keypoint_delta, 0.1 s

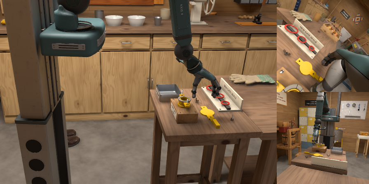R 301 554 1171, 1 100 0, 99 -1 15, 73, tips 15 3 125, 21 91 125, 4 91 125. Base. Camera 667, 1 42 91, 100 -3 0

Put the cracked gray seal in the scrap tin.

R460482505493499498501501504i500500500m500500500 B500500500
